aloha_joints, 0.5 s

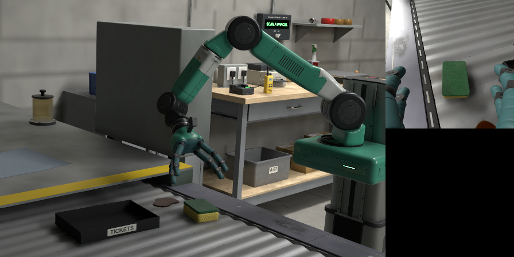R joints 40 51 95 -130 -70 123, 519 -147 107, 22 75 -62, 96 -29 0, 126, tips 19 -74 147, 18 74 146, -18 74 146, -18 -74 146. Torso joints 838. Camera 1582 950 552, -67 -71 -20, -73 68 5
[0.695, 0.892, 1.661, -2.267, -1.219, 2.149, 1.00, 0.019, -0.074, 0.147, 0.018, 0.074, 0.146, -0.018, 0.074, 0.146, -0.018, -0.074, 0.146, 0.838]

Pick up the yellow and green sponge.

[0.618, 0.966, 1.667, -2.182, -1.138, 2.105, 0.80, 0.019, -0.059, 0.147, 0.018, 0.056, 0.147, -0.018, 0.056, 0.147, -0.018, -0.056, 0.147, 0.838]
